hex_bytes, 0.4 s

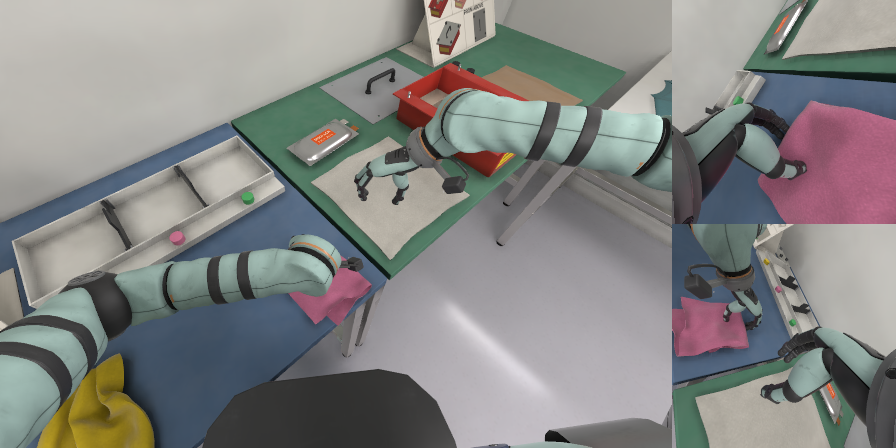R 87 425 360, -1 100 -1, -97 0 24, 46, tips 13 10 105, 20 68 105, 5 68 106. L -60 563 288, 0 100 -1, 39 -1 -92, 44, tips 13 -11 104, 20 -67 105, 5 -67 105. Base. Camera 577, 1 82 57, 100 -1 0

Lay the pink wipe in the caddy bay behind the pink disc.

8008008008008008006EA8008008008008008008008008008048257FB800800800C1E7F57747FE8018BA8018008BA801800800800
